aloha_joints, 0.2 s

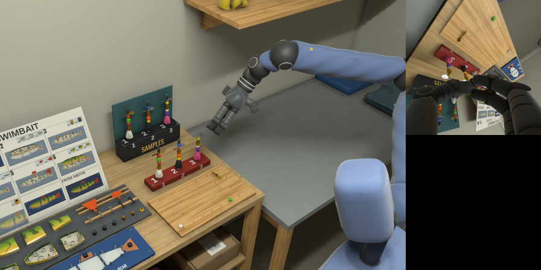R joints 131 45 -106 109 -52 36 38, 729 -76 1087, 11 58 -81, -72 61 33, 0, tips 0 -12 158, 15 8 160, -15 6 159. Torso joints 441. Base. Camera -211 671 1937, 65 -49 -59, -57 -82 5
[2.285, 0.794, -1.854, 1.901, -0.914, 0.631, 0.666, 0.00, 0.000, -0.012, 0.158, 0.015, 0.008, 0.160, -0.015, 0.006, 0.159, 0.441, 0.000, 0.000, 0.000]

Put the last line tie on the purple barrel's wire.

[2.202, 0.903, -1.792, 1.978, -0.755, 0.468, 0.808, 0.00, 0.000, -0.011, 0.157, 0.015, 0.005, 0.159, -0.015, 0.006, 0.159, 0.440, 0.000, 0.000, 0.000]
